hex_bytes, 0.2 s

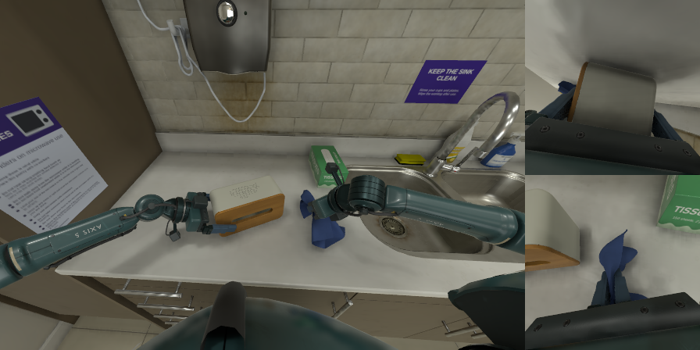R 159 430 353, -25 83 51, 89 -1 46, 9. L -112 446 345, 80 50 32, -37 0 93, 110. Base. Head -9 40. Camera 496, 0 64 76, 100 0 0

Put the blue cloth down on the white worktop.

7527F88FA800800800F0A8047F56A2800800800000800800800800800
